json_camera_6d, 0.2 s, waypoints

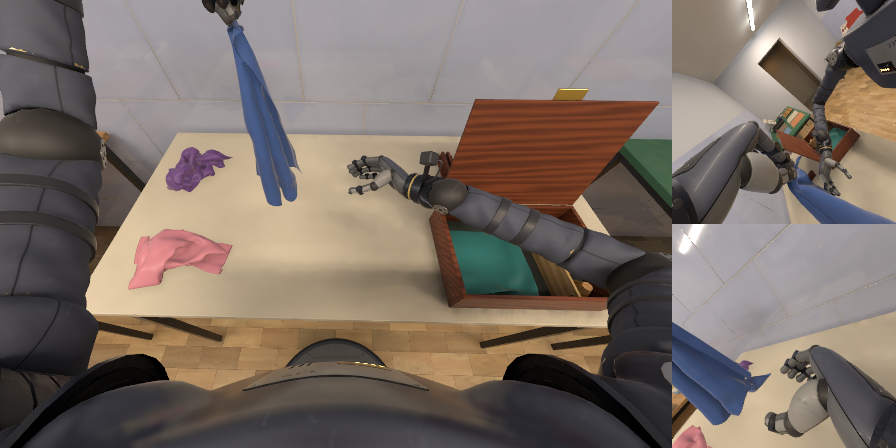R 44 -113 593, -93 20 32, 1 -84 54, 59, tips 15 10 125, 21 84 125, 4 84 125, -12 85 122, -27 87 109. L -144 -291 319, 47 46 75, -84 -3 54, 0, tips 18 -37 125, 21 -50 125, 6 -47 126, -13 -47 121, -28 -49 109. Base. Head 0 57. Camera 623, 0 -54 -84
{"right": {"position": [0.044, -0.113, 0.593], "rotation": [-0.374, -0.502, -0.779, 0.006, -0.842, 0.540], "gripper": 0.059, "thumb": [0.015, 0.010, 0.125], "index": [0.021, 0.084, 0.125], "middle": [0.004, 0.084, 0.125], "ring": [-0.012, 0.085, 0.122], "little": [-0.027, 0.087, 0.109]}, "left": {"position": [-0.144, -0.291, 0.319], "rotation": [-0.269, 0.889, -0.370, -0.839, -0.027, 0.544], "gripper": 0.000, "thumb": [0.018, -0.037, 0.125], "index": [0.021, -0.050, 0.125], "middle": [0.006, -0.047, 0.126], "ring": [-0.013, -0.047, 0.121], "little": [-0.028, -0.049, 0.109]}, "base": [0.000, 0.000, 0.000], "head": [-0.001, 0.999]}

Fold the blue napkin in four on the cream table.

{"right": {"position": [0.039, -0.114, 0.592], "rotation": [-0.374, -0.508, -0.776, 0.023, -0.841, 0.540], "gripper": 0.060, "thumb": [0.015, 0.010, 0.125], "index": [0.021, 0.084, 0.125], "middle": [0.004, 0.085, 0.125], "ring": [-0.012, 0.084, 0.122], "little": [-0.027, 0.086, 0.109]}, "left": {"position": [-0.144, -0.291, 0.319], "rotation": [-0.269, 0.890, -0.369, -0.839, -0.028, 0.544], "gripper": 0.000, "thumb": [0.019, -0.072, 0.109], "index": [0.019, -0.032, 0.118], "middle": [0.005, -0.038, 0.121], "ring": [-0.013, -0.048, 0.121], "little": [-0.028, -0.049, 0.109]}, "base": [0.000, 0.000, 0.000], "head": [0.000, 0.999]}
